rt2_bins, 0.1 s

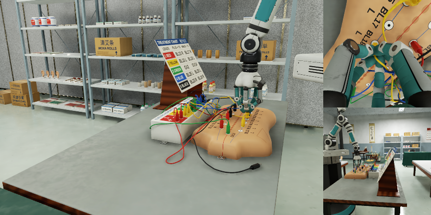R 327 262 104, 0 0 -100, 90 43 0, 8, tips 0 -15 144, 8 -9 144, 15 2 148, 3 5 144, -9 0 143. Base. Camera -521 894 395, 92 -30 -27, -31 -95 -1

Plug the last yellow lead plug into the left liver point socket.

0 127 128 128 128 128 128 210 128 128 128 128 128 128 128 128 128 127 129 125 128 127 128 128 128 128
